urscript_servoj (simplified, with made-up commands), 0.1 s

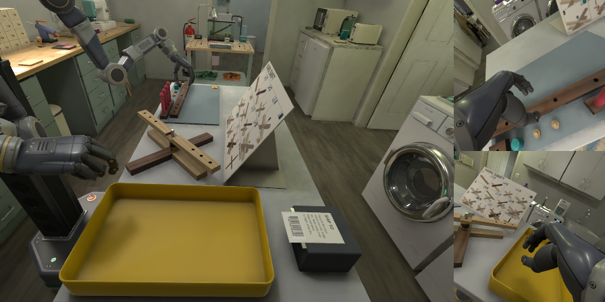R joints 18 11 45 108 58 -100 -50, 386 -353 953, 39 34 -86, 88 13 45, 12, tips 15 33 124, 24 60 126, 6 60 125, -10 40 66, -21 39 60. L joints 35 26 15 85 28 -94 -41, 444 425 876, -1 -21 -98, -100 3 0, 44, tips 15 -17 125, 23 -76 125, 6 -77 125, -10 -40 66, -21 -39 60. Torso joints 601. Base. Camera 615 -716 1276, 6 81 -58, 100 -2 6
right: servoj([0.3145, 0.1904, 0.7924, 1.8788, 1.0122, -1.7423, -0.8805])
right: rq_move(223)
right: set_thumb([0.015, 0.033, 0.124])
right: set_index([0.024, 0.060, 0.126])
right: set_middle([0.006, 0.060, 0.125])
right: set_ring([-0.010, 0.040, 0.066])
right: set_little([-0.021, 0.039, 0.060])
left: servoj([0.6058, 0.4599, 0.2628, 1.4839, 0.4804, -1.6356, -0.7110])
left: rq_move(138)
left: set_thumb([0.015, -0.017, 0.125])
left: set_index([0.023, -0.076, 0.125])
left: set_middle([0.006, -0.077, 0.125])
left: set_ring([-0.010, -0.040, 0.066])
left: set_little([-0.021, -0.039, 0.060])
set_torso([0.601])
set_base([0.000, 0.000, 0.0000])

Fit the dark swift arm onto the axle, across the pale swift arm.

right: rq_move(222)
right: set_index([0.023, 0.060, 0.125])
right: set_ring([-0.010, 0.040, 0.067])
left: servoj([0.5980, 0.4170, 0.2654, 1.4672, 0.4880, -1.5828, -0.7346])
left: set_thumb([0.015, -0.018, 0.125])
left: set_middle([0.006, -0.078, 0.125])
set_base([0.000, 0.000, -0.0002])
